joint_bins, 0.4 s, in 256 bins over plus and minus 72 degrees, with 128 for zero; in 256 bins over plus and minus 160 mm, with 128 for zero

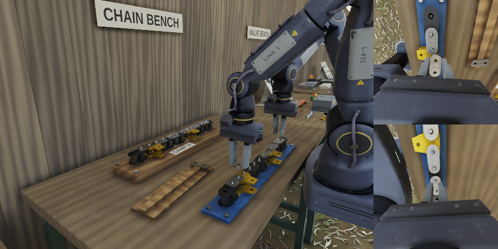R joints -20 29 27 120 -34 54 -20, 299 -13 98, 0 0 -100, 100 0 0, 13. L joints 11 2 -3 127 -26 48 88, 308 308 93, 1 0 -100, 100 -9 1, 30. Torso joints 506. Base. Camera 33 902 397, 59 -76 -28, -79 -61 -2

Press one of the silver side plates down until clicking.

130 128 126 132 125 123 127 30 127 129 129 133 126 124 140 0 128 128 128 128
